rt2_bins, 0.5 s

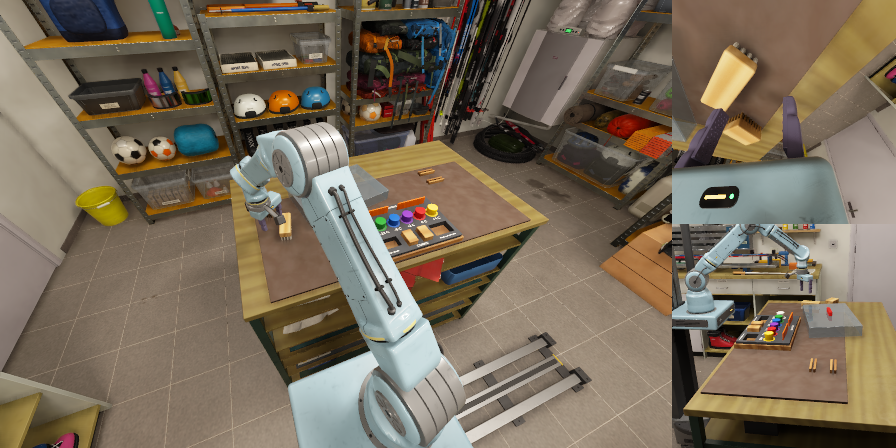R 613 178 104, 0 0 -100, -68 74 0, 68. Base. Camera 16 157 672, 66 -24 -71, -35 -94 0

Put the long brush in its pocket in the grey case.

0 135 120 125 128 128 58 13 128 128 128
